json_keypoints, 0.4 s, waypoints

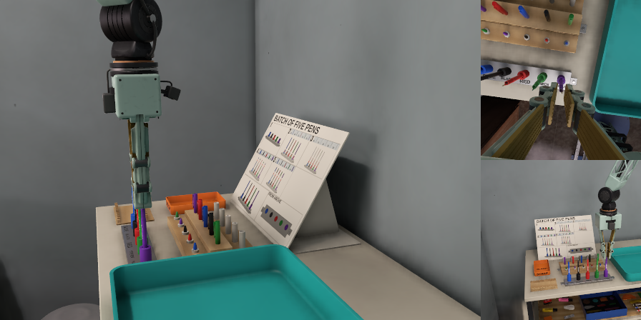R 467 -500 960, 0 0 -100, -100 -2 0, 15. Camera -449 -431 1223, 94 -28 -21, -29 -96 -1
{"arm": {"points": [466.8, -500.1, 1080.0, 484.0, -499.6, 960.0, 449.0, -500.1, 960.1]}}

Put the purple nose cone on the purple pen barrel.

{"arm": {"points": [467.5, -501.0, 1097.1, 484.7, -500.5, 977.0, 449.7, -501.0, 977.2]}}
